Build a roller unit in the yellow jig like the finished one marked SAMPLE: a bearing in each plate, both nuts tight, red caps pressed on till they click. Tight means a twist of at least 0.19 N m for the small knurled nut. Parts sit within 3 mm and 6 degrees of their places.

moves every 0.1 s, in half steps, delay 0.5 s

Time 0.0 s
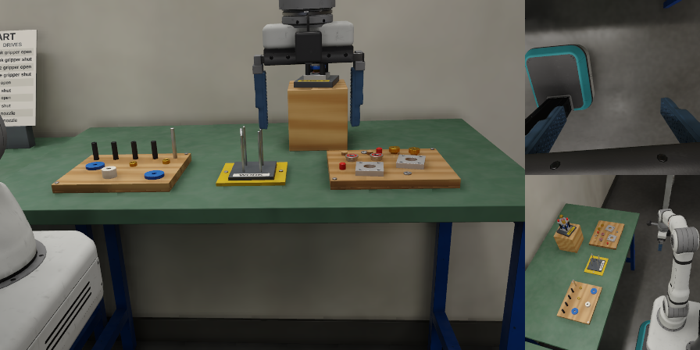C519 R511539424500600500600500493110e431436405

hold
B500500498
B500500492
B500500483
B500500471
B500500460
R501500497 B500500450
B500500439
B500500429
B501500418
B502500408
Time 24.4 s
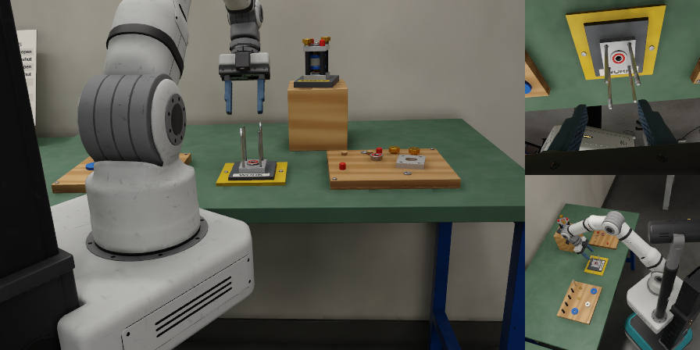C519 R482555537496588453600500491054e470461486

R401542548534500499500
R433546532525500499500
R466542517513502499500
R490524506
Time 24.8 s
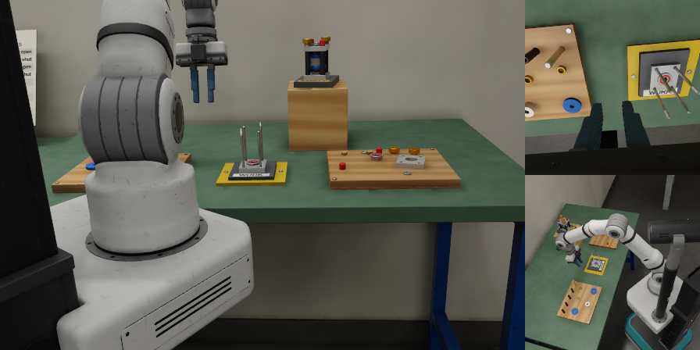C519 R455553550499598482600500491022e455452479

R497508502503500501500
hold
hold
R503524501
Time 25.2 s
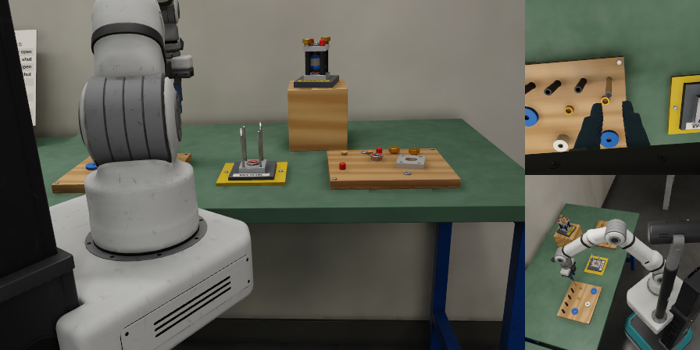C519 R440562557500600499600500491022e448453479

R503548501
R502554499
R500544500
R499526498
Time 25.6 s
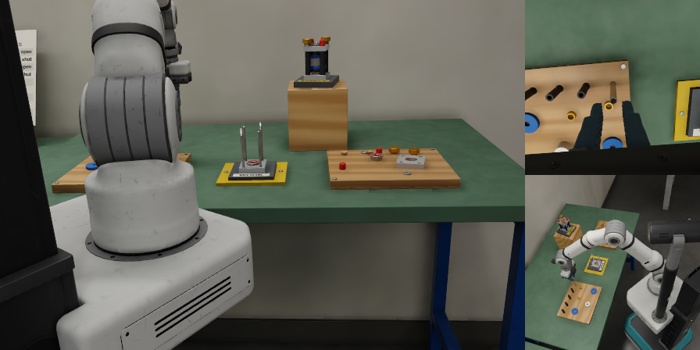C519 R440563557500600501600500491022e448453480

R500508500
hold
R500498500500500500478
hold
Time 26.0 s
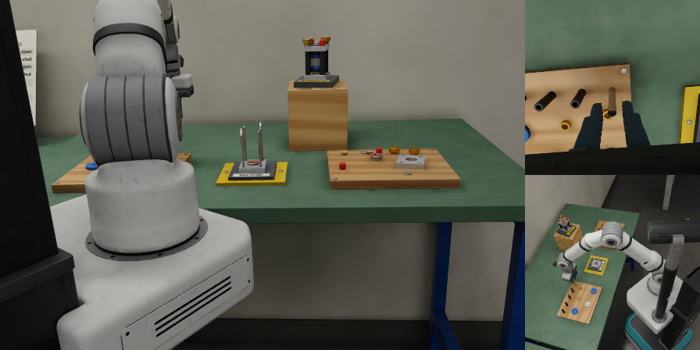C519 R440573557500600500600500491022e448457484

hold
hold
hold
hold
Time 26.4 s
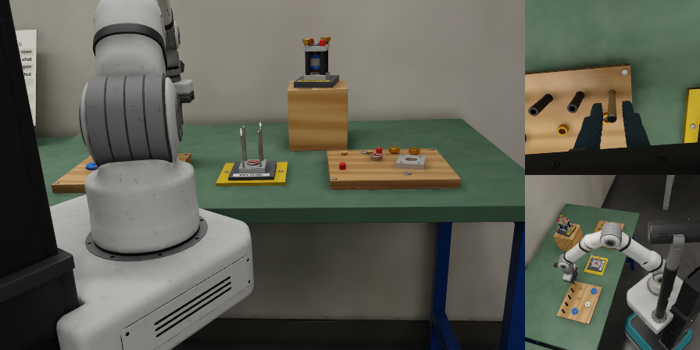C519 R440574557500600501600500491022e448458485

hold
hold
R500488500
R500470500
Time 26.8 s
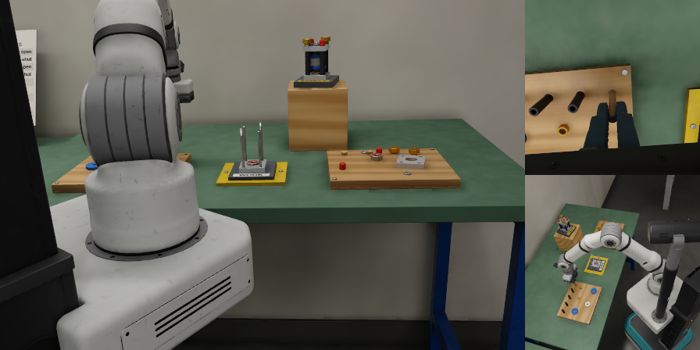C519 R440574557500600500600500491008e448458485

R500442500
R502420499
R502400499
R505388497
R521390488
R544400477
R571422466
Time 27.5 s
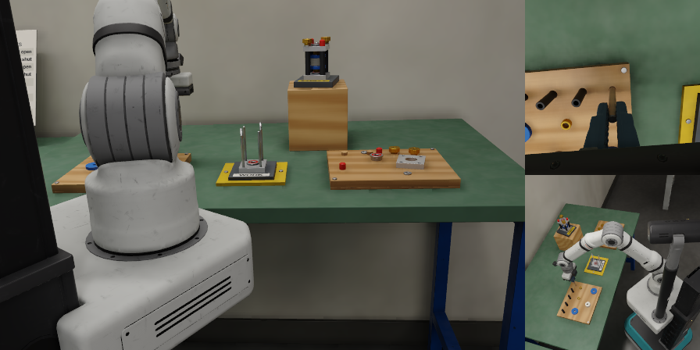C519 R440566557500600501600500491008e448453480

R588444456
R598472450
R602494448
R602518448
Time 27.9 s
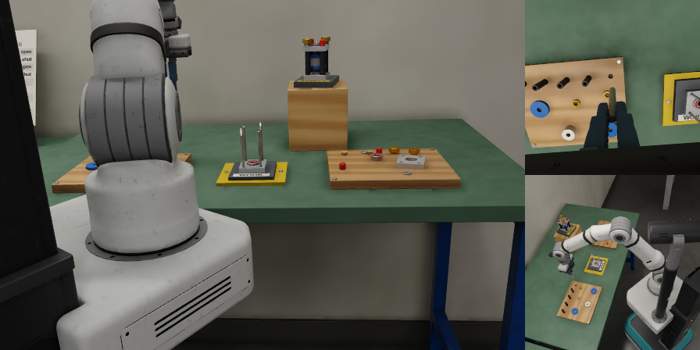C519 R442545556500600501600500491008e450448472

R597538451
R586560457
R571580464
R553594472
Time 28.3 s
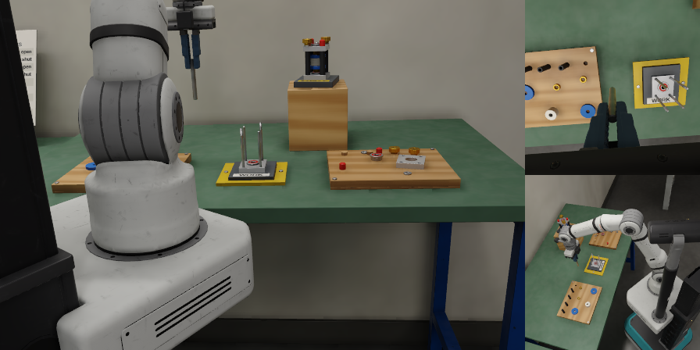C519 R462533546499600501600501491008e458441458

R536594482
R517574490
R505548497
R500522500
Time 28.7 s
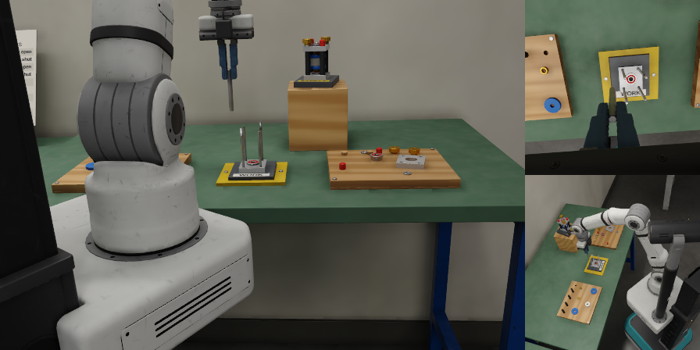C519 R480540537499600501600501491008e462440456

hold
hold
R499498498
R499502498
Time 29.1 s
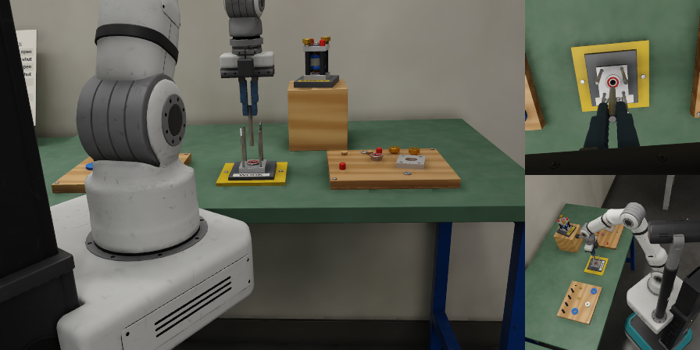C519 R488560533500600500600500491008e468444463

R500514500
R500526500
R500526500
R500520500
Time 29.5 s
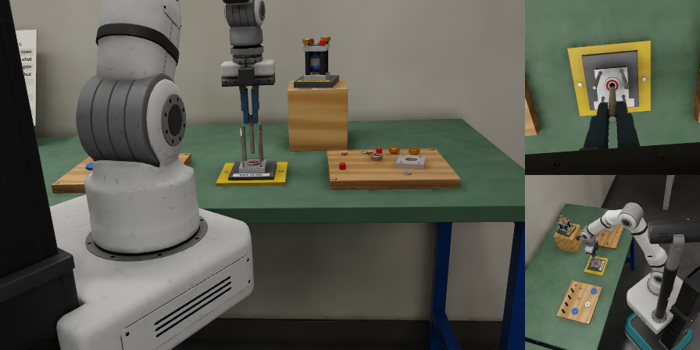C519 R488562533500600501600500491008e468444464

R500516500
R500514500
R500514500
R500514500
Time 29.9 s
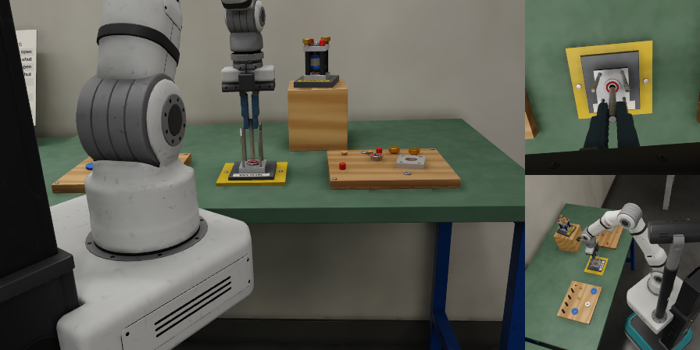C519 R488566533500600500600500491008e468445465

hold
hold
hold
hold
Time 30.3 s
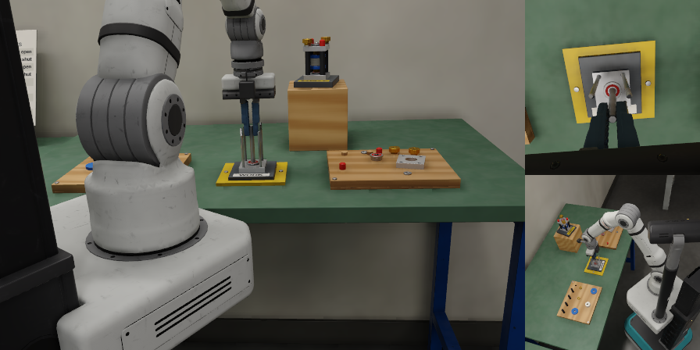C519 R488570533500600501600500491008e469447468

hold
R500500500500500500515
R499500498500500500510
hold
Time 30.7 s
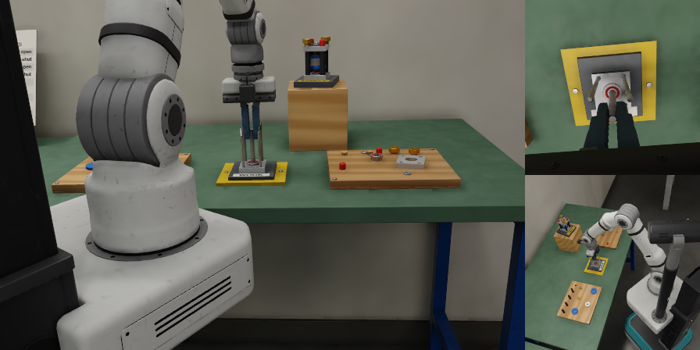C519 R488571533500600501600500491008e469447469

hold
hold
hold
hold
hold
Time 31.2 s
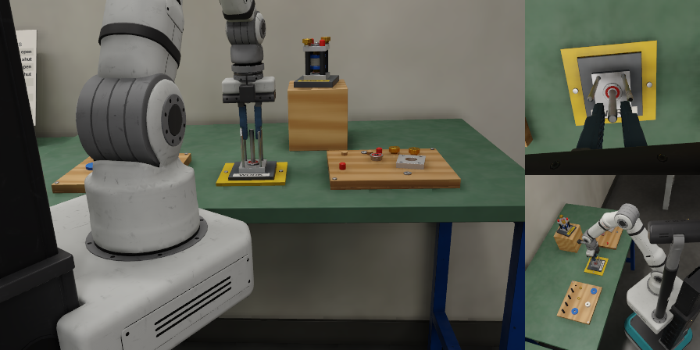C519 R488571533500600501600500491018e469447469

hold
R500486500
R500470500
R494446501
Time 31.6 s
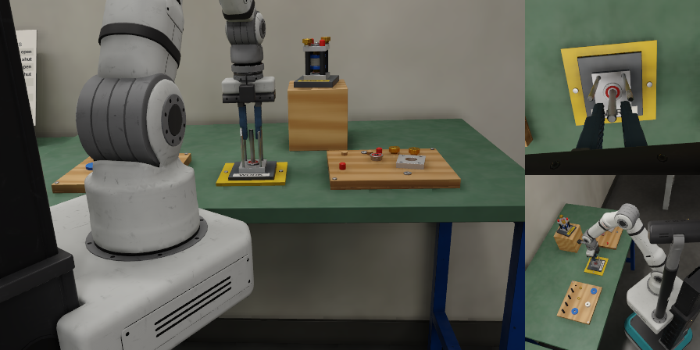C519 R488571533500600501600500491018e469447469

R481436507500500500512
R443466517
R405510527
R389538532
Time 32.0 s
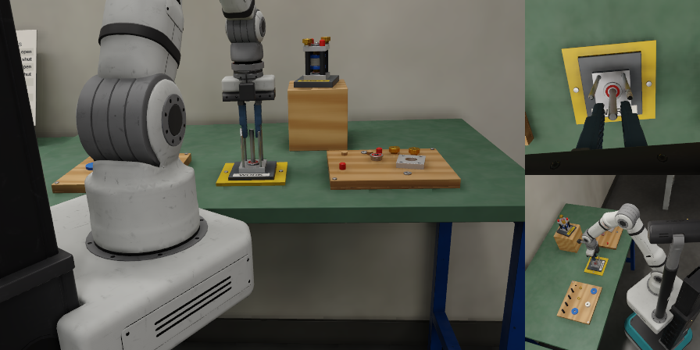C519 R488569533500600500600500491018e469447468

R389544532
R390548529
R390550529
R394550529
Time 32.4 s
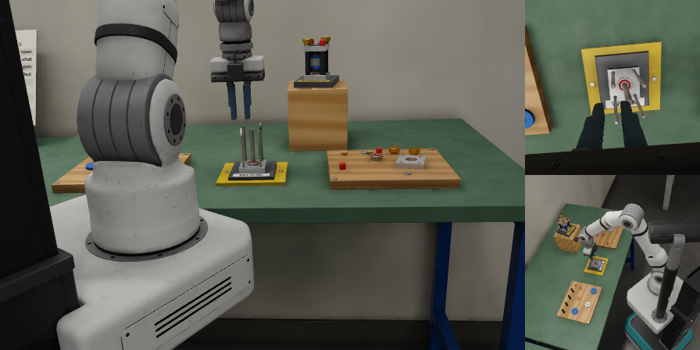C519 R480561535500600501600500491023e465444463

R404548525
R427538521
R452524514
R478510506
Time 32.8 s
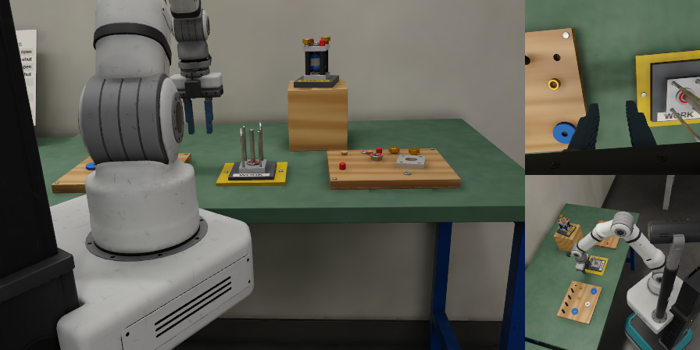C519 R456570542500600500600500491030e456448472

hold
hold
hold
R500500500
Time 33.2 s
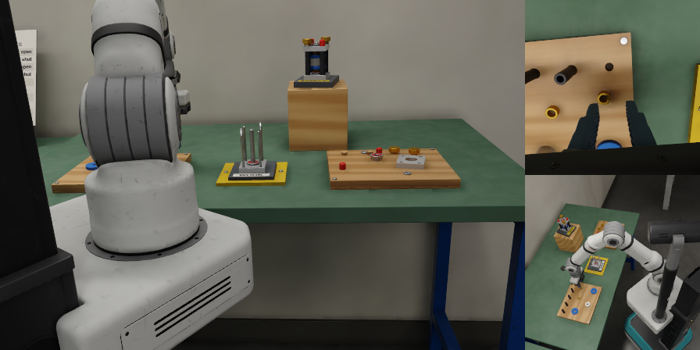C519 R438579547500600500600500491030e447454481

R500502500
R500516500
R500528500
R500532500
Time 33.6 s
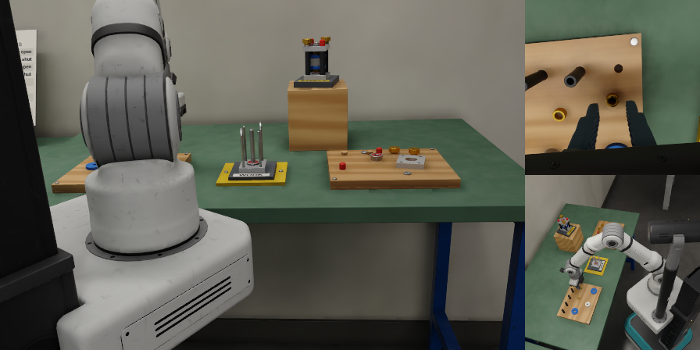C519 R436580547500600500600500491030e445456482

R500528500
R500516500
R500506500
hold
R500498500500500500469
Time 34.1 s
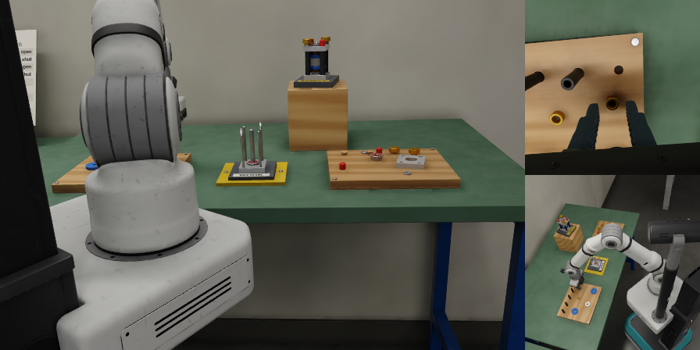C519 R436584547500600500600500491030e445458484

hold
R500500500
hold
hold
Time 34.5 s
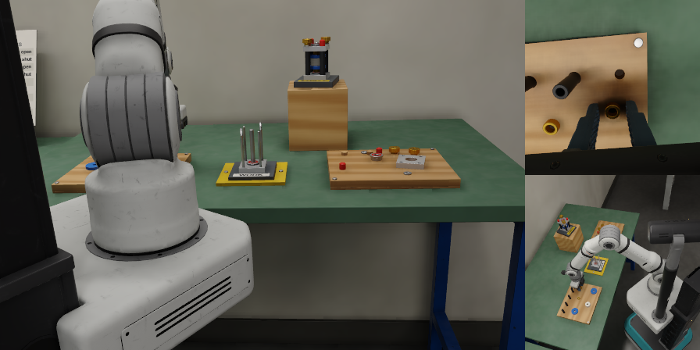C519 R436587547500600500600500491030e445459486

hold
hold
hold
R503488498
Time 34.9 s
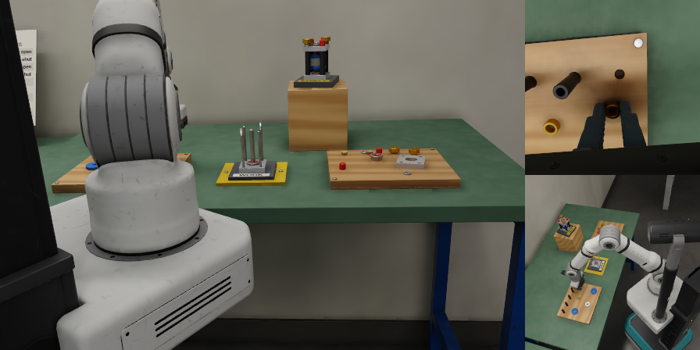C519 R436587547500600500600500491017e445459486

R510474497
R526456492
R546444487
R570438481
R587440478
R596448475
R600452473
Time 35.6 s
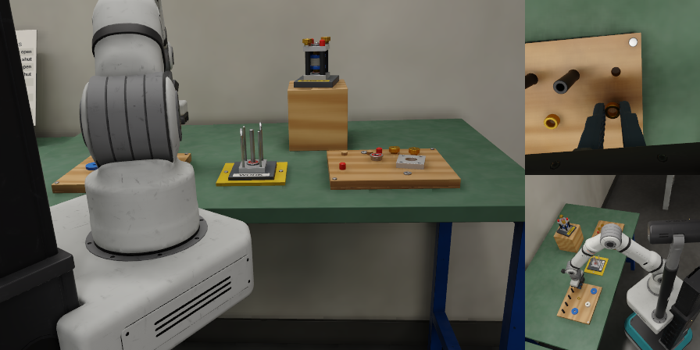C519 R439582547500600500600500491017e447456483

R601456472
R601460472
R598464474
R592470475
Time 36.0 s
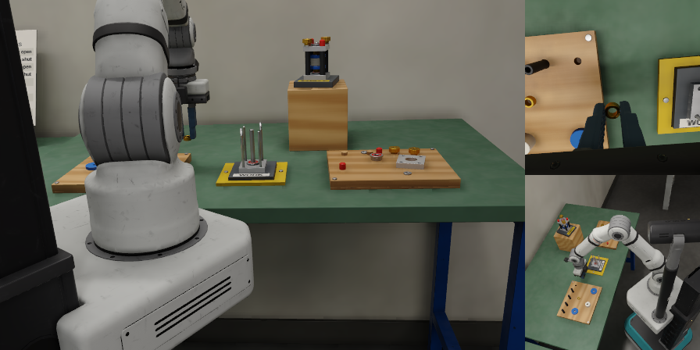C519 R453571543499600501600501491017e453450475

R570478481
R544486488
R520494495
hold
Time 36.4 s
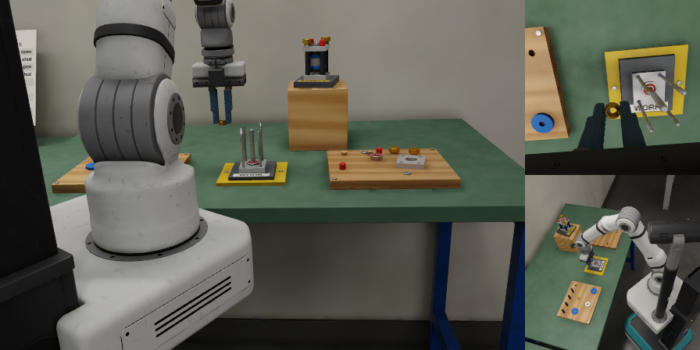C519 R475562537499600501600501491017e462445466

hold
hold
R500514500
R500528500
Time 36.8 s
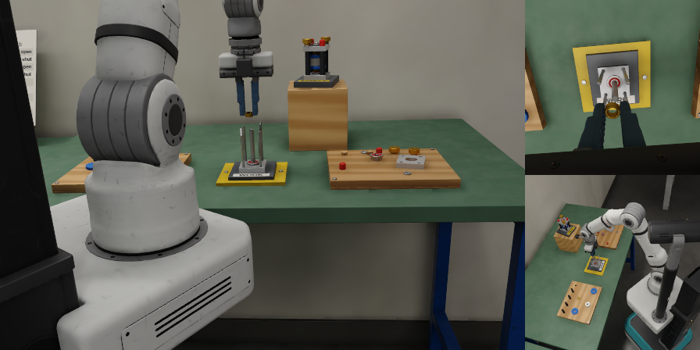C519 R488557533500600501600500491017e467443461

R500534500
R500532500
R499524498
R500516500
hold
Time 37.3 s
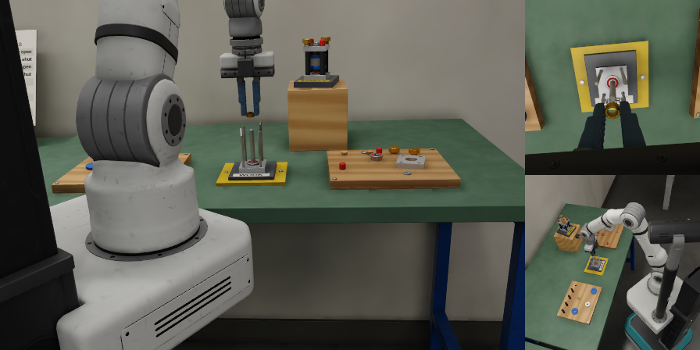C519 R488559533500600500600500491017e468444463

hold
hold
hold
hold
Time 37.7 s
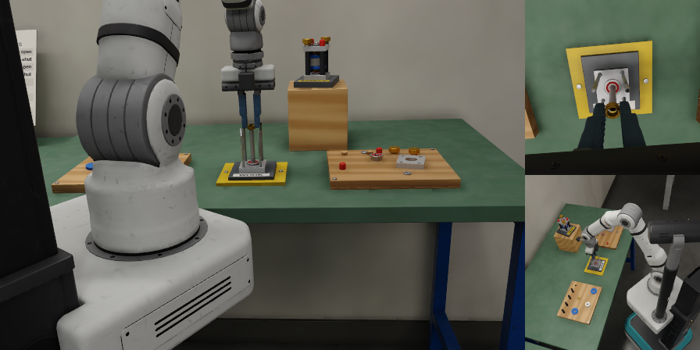C519 R488565533500600500600500491017e468445466

R500522500
R500544500
R500564500
R500568500
R499558498
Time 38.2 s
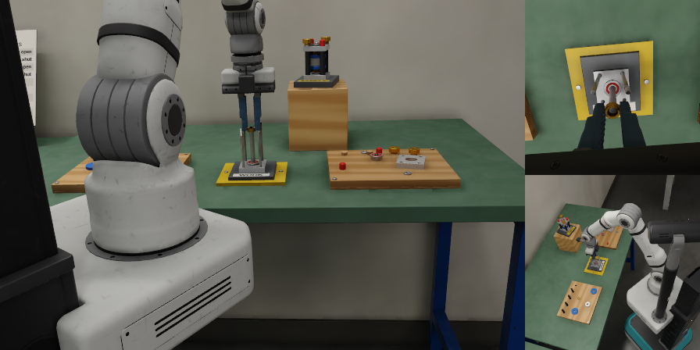C519 R488566533500600500600500491017e469446466

R499542498
R500522500
hold
hold
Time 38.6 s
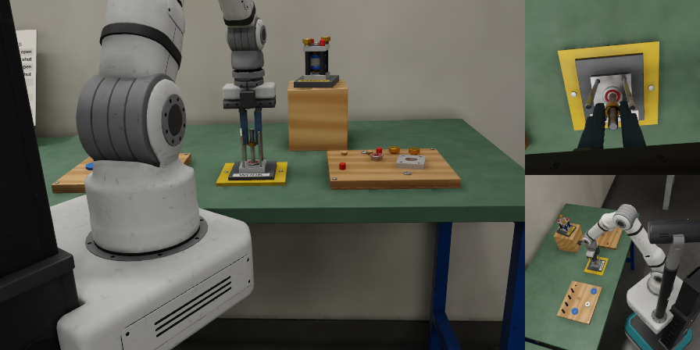C519 R488576533500600500600500491017e470449471

hold
R500498500500500500515
R500498500500500500509
hold
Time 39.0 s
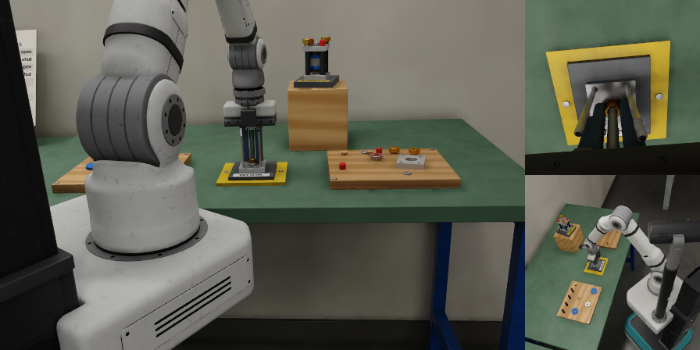C519 R488584533500600500600500491017e472453477

hold
hold
hold
R500488500
R500472500
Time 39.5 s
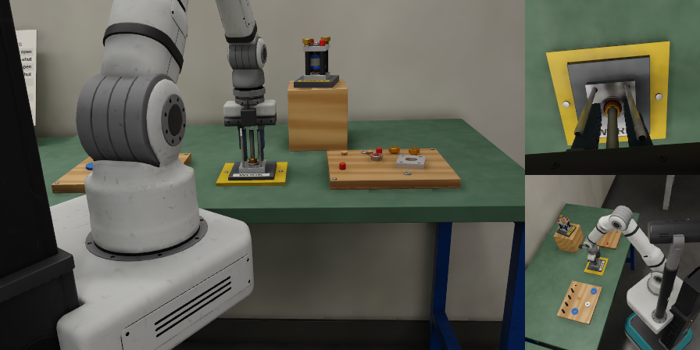C519 R488584533500600500600500491026e472453477

R499446498
R499424498
R497404499
R490398499500500500530
R457422493
R418456485
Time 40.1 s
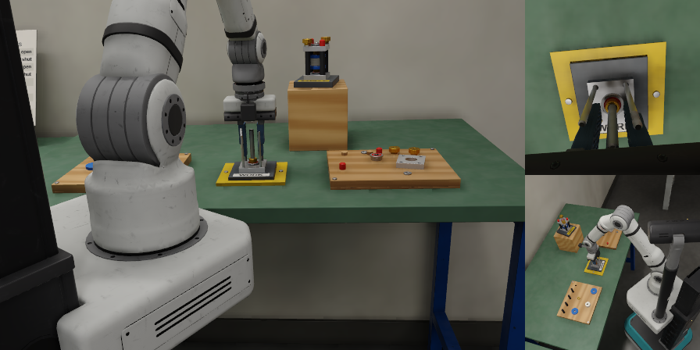C519 R488580533500600500600500491026e471452475

R394492480
R390514481
R392530481
R392540481
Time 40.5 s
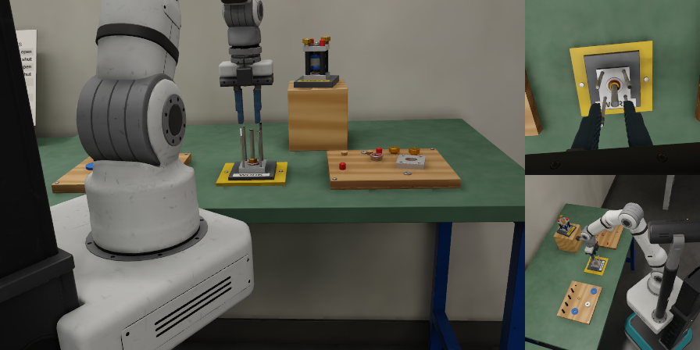C519 R486560533500600501600500491030e468444464

R397548481
R401556481
R410564485
R423566487
